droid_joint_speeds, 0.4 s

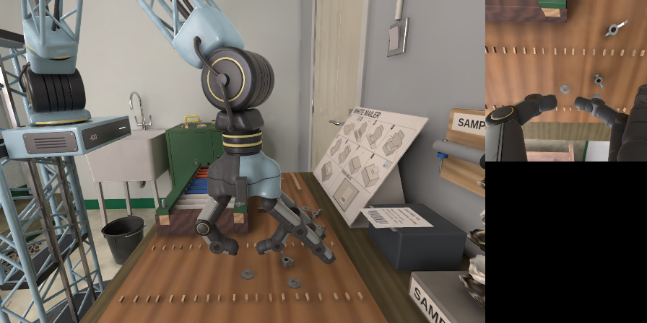R joints 49 47 14 96 -16 39 -21, 608 -448 60, 0 0 -100, 99 -10 0, 28, tips 0 -27 158, 30 125 157, 0 24 160, -30 124 157. Torso joints 566. Camera 596 -820 322, 3 96 -27, 100 -4 -5

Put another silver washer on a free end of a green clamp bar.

[-0.03, 0.13, -0.05, -0.02, -0.02, -0.12, 0.03, 0.81, 0.000, 0.000, 0.000, 0.000, 0.000, 0.000, 0.000, 0.000, 0.000, 0.000, 0.000, 0.000, 0.000]
